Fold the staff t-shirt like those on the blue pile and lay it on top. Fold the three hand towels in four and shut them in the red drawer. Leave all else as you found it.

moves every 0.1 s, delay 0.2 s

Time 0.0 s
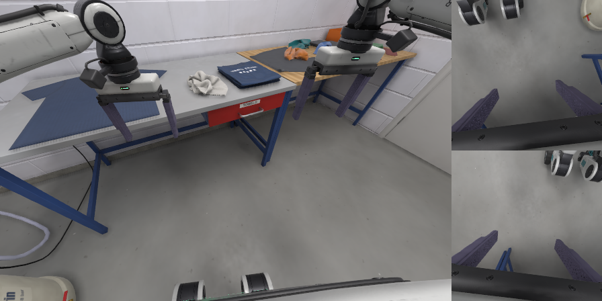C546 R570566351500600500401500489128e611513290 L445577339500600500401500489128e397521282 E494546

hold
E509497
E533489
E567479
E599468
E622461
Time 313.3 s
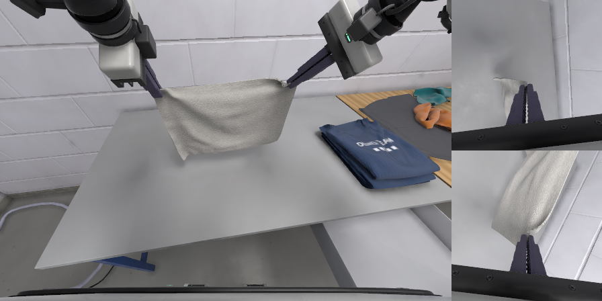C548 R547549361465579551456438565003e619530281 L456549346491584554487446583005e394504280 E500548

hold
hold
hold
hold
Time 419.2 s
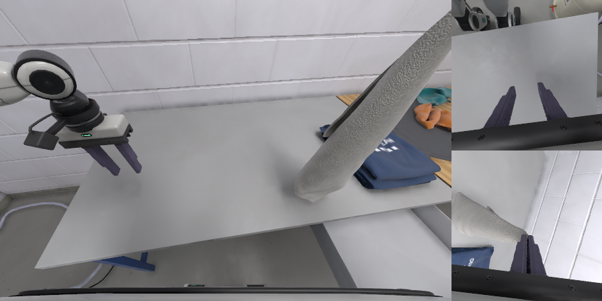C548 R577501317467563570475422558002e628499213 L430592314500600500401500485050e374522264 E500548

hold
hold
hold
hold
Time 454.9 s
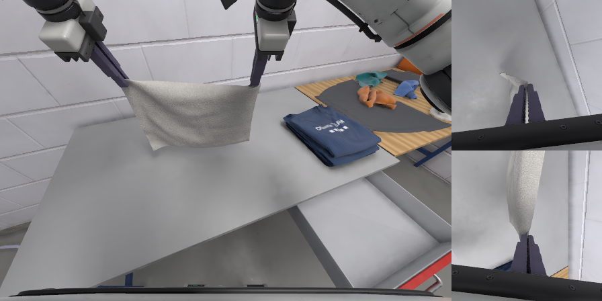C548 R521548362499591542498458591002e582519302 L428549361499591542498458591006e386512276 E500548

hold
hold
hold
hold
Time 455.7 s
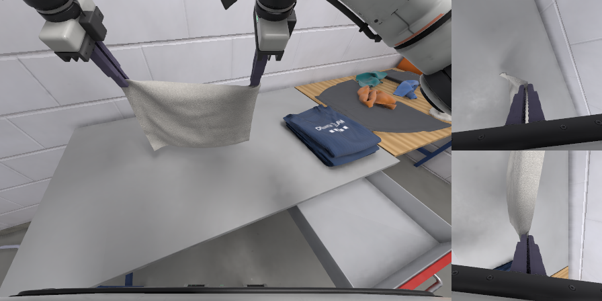C548 R521548362499591542498458591002e582519302 L428549361499591542498458591006e386512276 E500548

hold
hold
hold
hold
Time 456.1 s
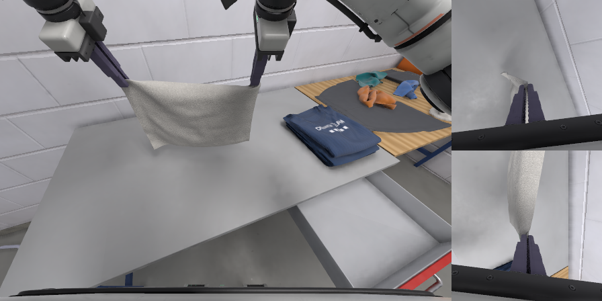C548 R521548362499591542498458591002e582519302 L428549361499591542498458591006e386512276 E500548

hold
hold
hold
hold
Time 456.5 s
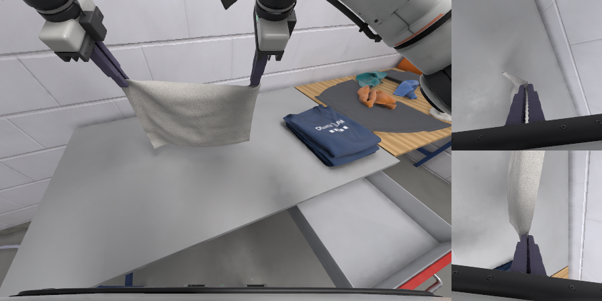C548 R521548362499591542498457591002e582519302 L428549361499591542498458591006e386512276 E500548

hold
hold
hold
hold
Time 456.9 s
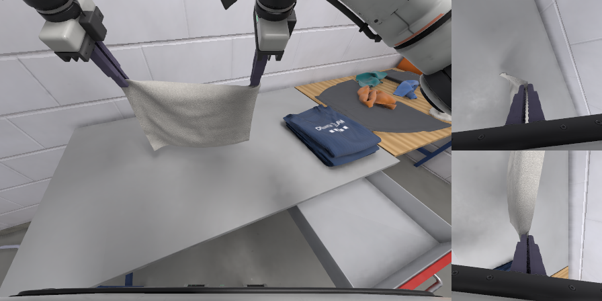C548 R521548362499591542498458591002e582519302 L428549361499591542498458591006e386512276 E500548

hold
hold
hold
hold
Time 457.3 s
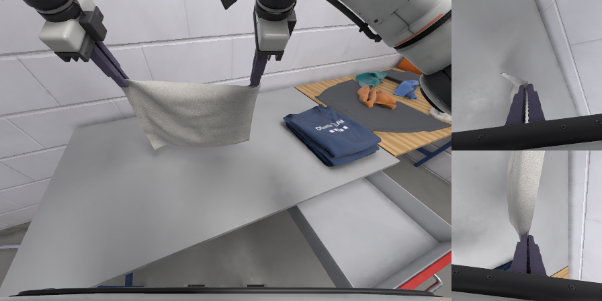C548 R521548362499591542498458591002e582519302 L428549361499591542498458591006e386512276 E500548

hold
R500505502 L500505502
R501510503 L500511503
R501516503 L499516503
R501519501 L499518501
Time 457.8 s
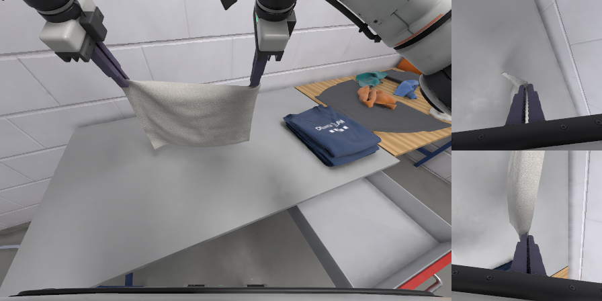C548 R521549363499590543498457590002e582520302 L428549361499591542498458591006e386513276 E500548

R500520495 L499519495e492506493
R500519488499501500500 L499519487e490505490
R500518480498501500500 L500517480499500499500
R501517475498500500500 L500518476
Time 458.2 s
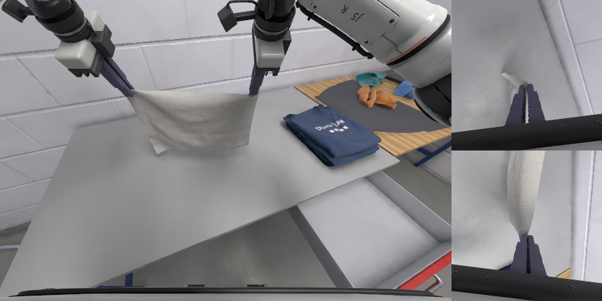C548 R521557362499591543498457590002e584524302 L427557361498591541498459591006e384515275 E500548

R501517475497500500500 L501517476498500500500
R500518477496500500500e509503497 L500517476497500500500
R500518477496500500500e510498496 L500518477496500500500
R500517477497500500500e510500496 L500518477496500500500
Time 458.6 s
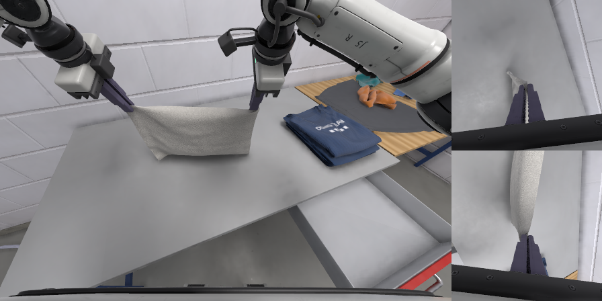C548 R522564353500591540499460591002e588528301 L428565351499592540498460592006e379519270 E500548

R500517477496500500500 L500517477496500500500
R500518478496500500500 L500517478496500500500
R500519478496500500500 L500518478496500500500
R500519478495500500500 L500519478495500500500
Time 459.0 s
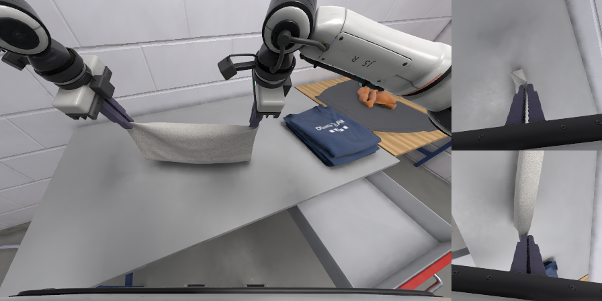C548 R522573342499594535499465593002e593530299 L428574340499594535498465594006e375523264 E500548

R500519479494500500500 L500520479495500500500
R500520479495500500500 L500520479495500500500
R500520479495501500500 L500520479495500500500
R501519479495500500500 L500519479495500500500
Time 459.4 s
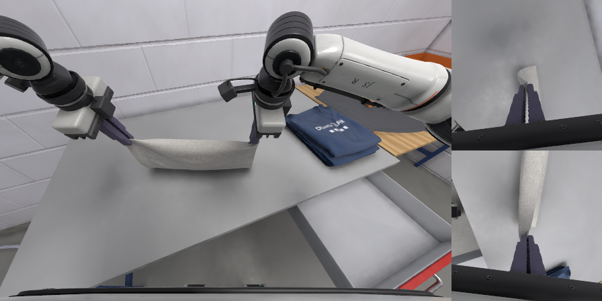C548 R522580333499595530498470595002e594533299 L428581332499596530498470595006e373525262 E500548

R501520479495500500500 L500520479495500500500
R500520479495500500500 L500520479495500500500e496504493
R500520479494500499500 L500519479495500500500e497503494
R500520479494500500500 L500519479495500500500e497503494
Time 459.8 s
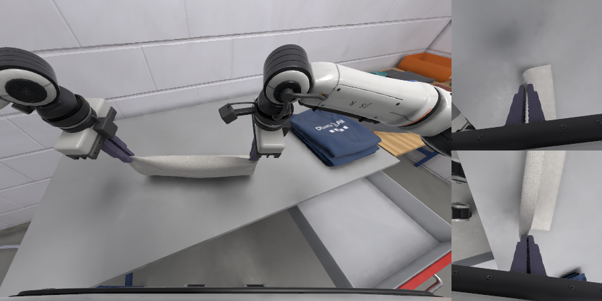C548 R522590323499597523499477597002e596539298 L428591321499598522498478598006e371528258 E500548

R500520478495500500500 L500520478495500500500
R501519479495500500500 L500519479494500500500
R500517482495500500500 L500517481495500499500
R500514485495500500500 L500514484496500499500
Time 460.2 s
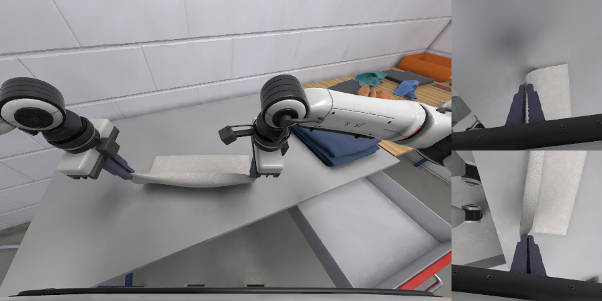C548 R522599313500599515499485599002e597544297 L428600312499599515498485599006e369530256 E500548

R500510488 L500510488497500500500
R500508491498500500500 L500507492
L500504496498500500500
R500501499
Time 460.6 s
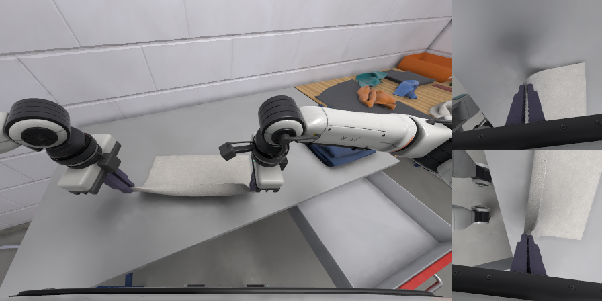C548 R522604308500599510499490599002e597546297 L428605306500600510498490600006e369532254 E500548

hold
L500500500
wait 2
R500498505499500500500 L500498504
R500496510498500500500 L500496509499501500500
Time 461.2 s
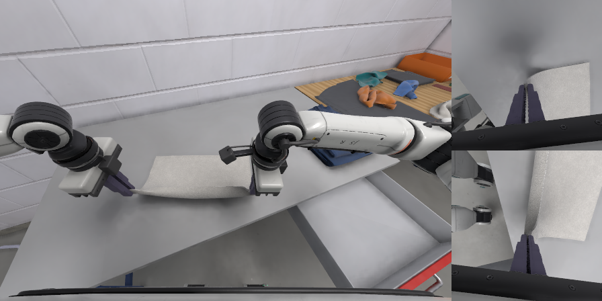C548 R522606307500600509499491600002e597547297 L428606305500600508498492600006e369532254 E500548

R500495515498500500500 L500495515498501500500
R500494519498500500500 L500494519497500500500
R500495523497500500500 L499494523497500500500
R500496526497500500500 L499496525497500500500
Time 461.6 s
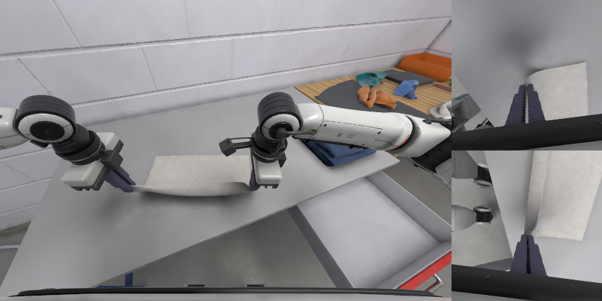C548 R522604311500600507499493600002e596546297 L428605309500600507499493600006e370531257 E500548

R500497527497500500500 L499498525497499500500
R500498527497500500500 L500499526497500501500e513493521
R500501527497500500500 L500501527497500501500
R500504527498500500500 L500504527498500500500
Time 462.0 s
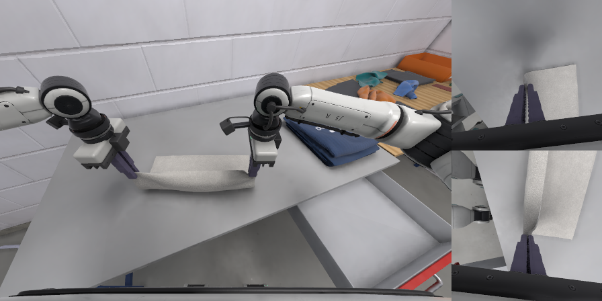C548 R522602321500600502499498600002e594545299 L428603319500600501498499600006e374530265 E500548

R500507527498500500500 L499508527498500500500
R500510527498500500500 L499509527498500500500
R501512526498500500500 L500511526498500500500
R501513525499500500500 L500513525499500500500
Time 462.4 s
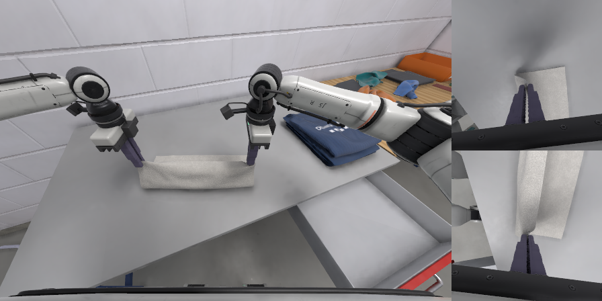C548 R522604335500600496499504600002e587545302 L428605333500600496498504600006e383530277 E500548

R500514524499500500500 L499514524499500500500
R500515523499500499500 L499515524499500500500
R500517522498500499500 L499518522498500500500
R500519521 L500520521
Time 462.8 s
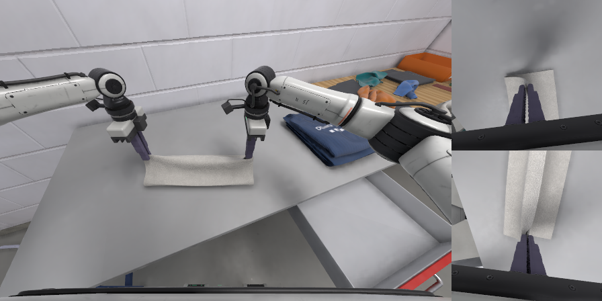C548 R522610346500600493499507600002e579546303 L427611343500600493498507600006e390533285 E500548

R500521519499500500500 L500521519499500501500
R500522516499500500500 L499522516499500501500e520509514
R500521512499500500500 L499521511499500500500
R500519508499500500500 L499518508499500500500
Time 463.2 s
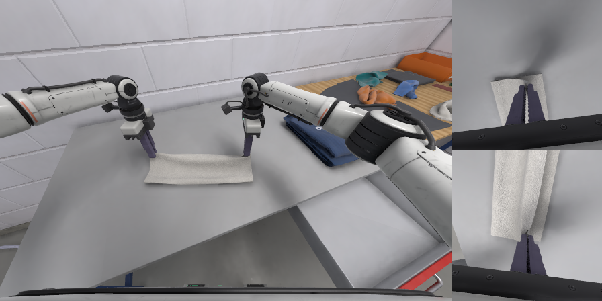C548 R522618354500600490499510600002e572548304 L427618351500599490498510599006e397537291 E500548

R500515504499500500500 L500514505
R500510503 L500510503
R501505502 L500506501
R500502500
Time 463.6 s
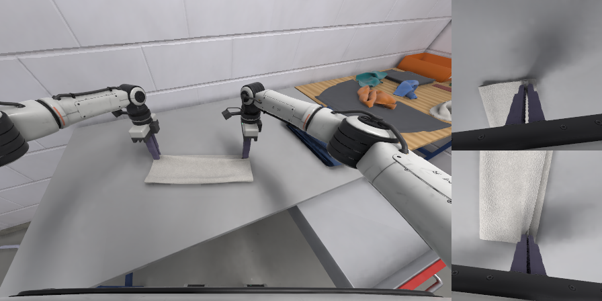C548 R522627358500599488499512599002e564552304 L427627355500599488498512599006e404542295 E500548

hold
hold
hold
R500500502500500500510 L499500501500500500505
R500499504501500500530 L499499503501500500526
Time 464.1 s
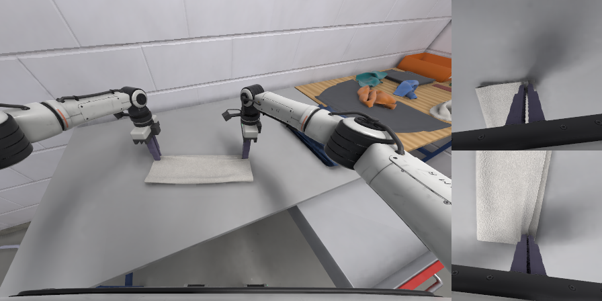C548 R522627358500599488499512599002e564552304 L427628355500599488498512599006e404542295 E500548

R500497508504500500500 L499497507503500500500
R501493511506501500528 L499492511505499500535
R504484507506505500500 L499484507505495500500
R509476500505510500504 L499477501503490501504
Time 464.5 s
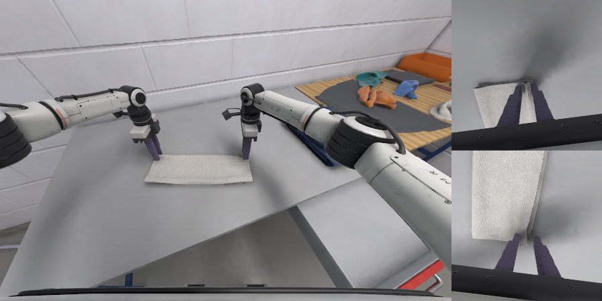C548 R522627360500600492499508600040e564552304 L426627358500600491498509600034e403542295 E500548

R513473495504514500500 L498478497502486501500
R516476493503515500500 L499484495501485500500
R517481493501515500500 L498492494500485500500e492493495
R517485492499516500500 L499497495500485500503e494495497
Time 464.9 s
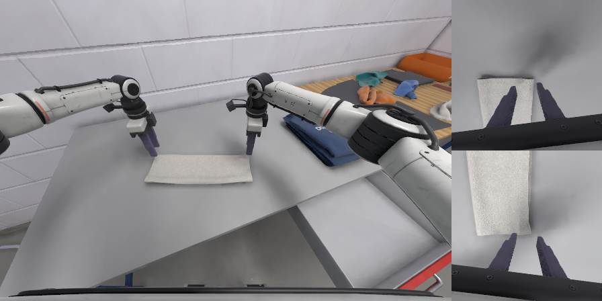C548 R526616360500600500515500599045e574548304 L426619358500600496482504598045e399538292 E500548

R516487492499516500500 L499500495500485500500e494498497
R516488492500516500503 L500501494499484499500e494499497
R516488492500516500500 L499500494500484499500
R516489492499515500504 L499500494500485500503
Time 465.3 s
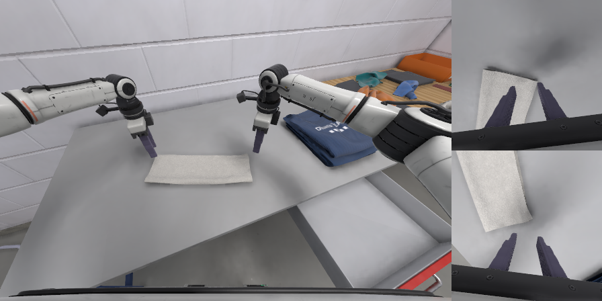C548 R534610357500600500539500592045e584545302 L425618356501600497459504591048e396536290 E500548

R517490492499515500500 L499500495500485500500
R518490492499516500500 L500500495499485500500
R517491492500516500500 L500500494499485500500
R517492492500516500500 L500501494500484500500
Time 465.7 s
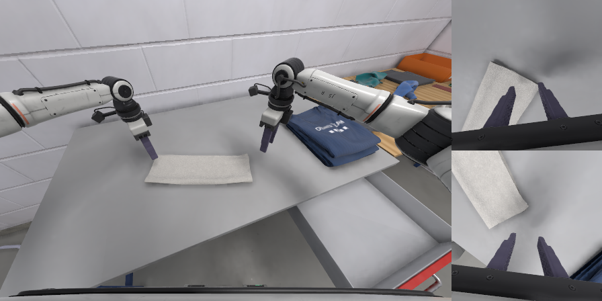C548 R541606353500600500560500580049e592544300 L425618353502600497439504579051e394536288 E500548

R518492491499516500500 L499501494500484500500
R518492491499516500503 L499501494500485499504
R518493492500515500500 L500501494500485499500
R519494492500515499500e509499496 L500501493500485500505e495496496
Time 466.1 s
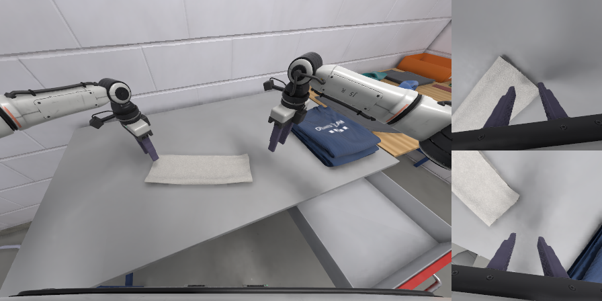C548 R550601349500600500580500560049e601543295 L425618350504600497420504560051e390536286 E500548

R519495491499516499500 L499501493500485500500
R519496491500516500500 L499501494500484500505
R519495491500516500500 L500502493499484500500
R520496491500516500500 L500502493499485500500
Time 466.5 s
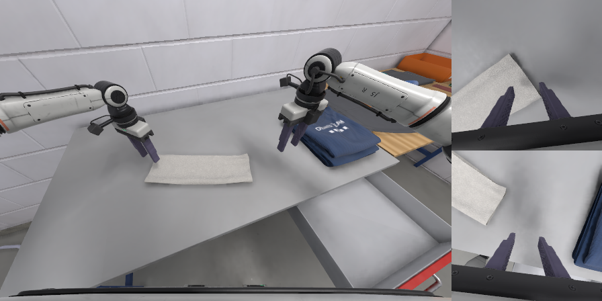C548 R557599346500600500591500542052e606542292 L425619348504600499409504542057e388535284 E500548

R520498491500516500503 L500502493500485500500
R520498490499515500500 L500502493500485500500
R518498491499513500500 L500502494500487499500
R515499494500511500500 L500502495500489499503
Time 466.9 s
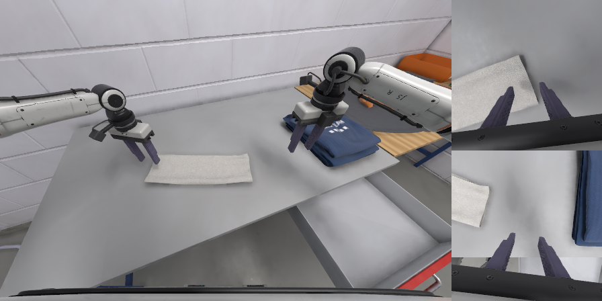C548 R566598342500600501598500519052e613542286 L425619345504600499402504519057e386535282 E500548

R511500495500509500500 L500502496500491500500
R508500496500506500500 L500501497499494500500
R504500498500503500500 Le501496500
R501500500 L500500500500499500500
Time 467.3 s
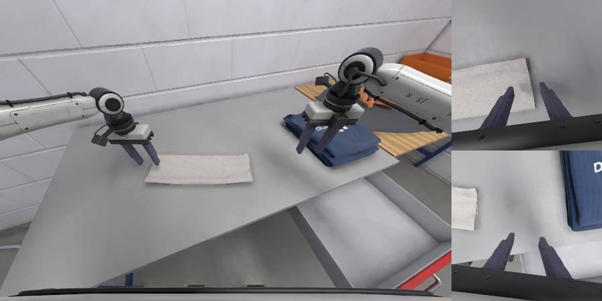C548 R572597340500600500600500503055e618542282 L425620343505600500400505503057e384536280 E500548

hold
hold
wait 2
L501507501500500499497
L502513502500499498494
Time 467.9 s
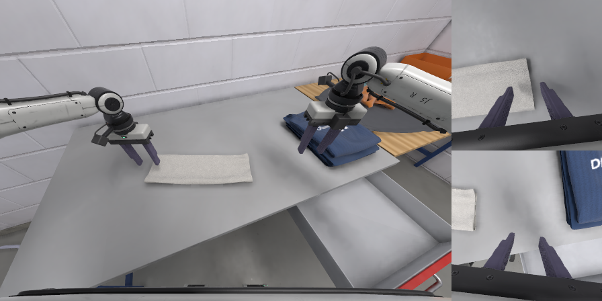C548 R573597339500600500600500501055e619542281 L425620342505600500400505501060e384534280 E500548

R500500500 L502515502500498498500
L502515502500498498492
L502515502500499497500
L502514502500499498500
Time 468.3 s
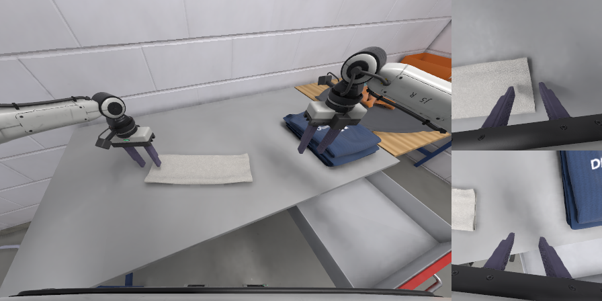C548 R573597339500600500600500502055e619542281 L426624343507600499400507500054e385536280 E500548

L501509502
L500503500
hold
hold
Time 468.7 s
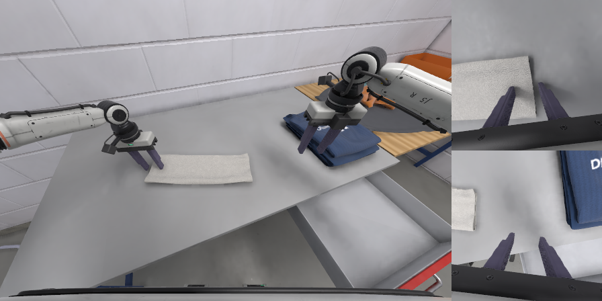C548 R573597339500600500600500502055e619542281 L426630344510600499401510498052e386539281 E500548

hold
L500501500
L500503500
L500504500
L500504500
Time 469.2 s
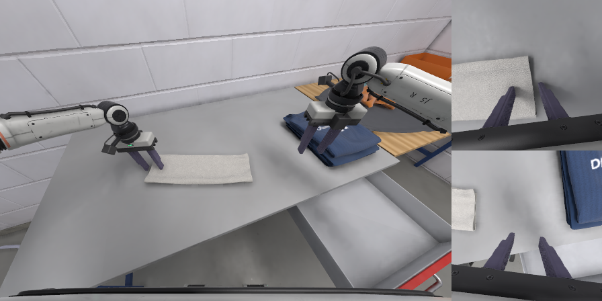C548 R573597339500600500600500502055e619542281 L426630344510600500400510498052e386539281 E500548

L501504500
hold
hold
L501503500500500499493
L502503500
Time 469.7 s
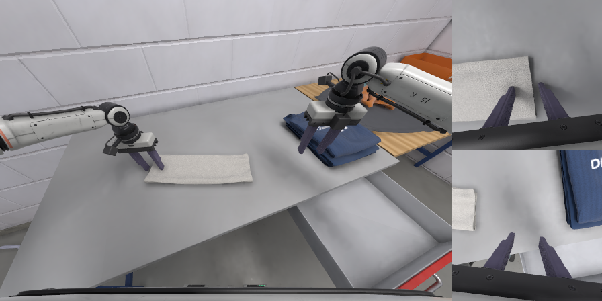C548 R573597339500600500600500502055e619542281 L426631344510600500400510498052e386540282 E500548

L504504500500500498487
L505503500
L503503499500500498490
L504503499500500497490
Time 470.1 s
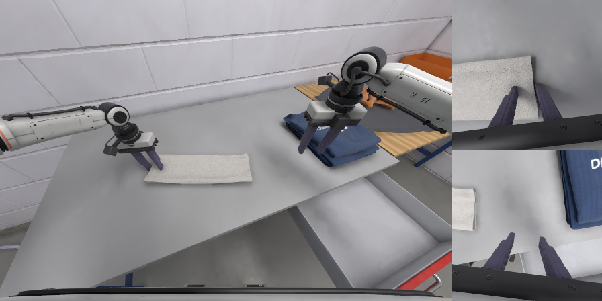C548 R573597339500600500600500502055e619542281 L427631344511599500401511498040e386540281 E500548

L503504499499500497494
L504504499499500497500
L504504499500500497493
L505503499500500495500
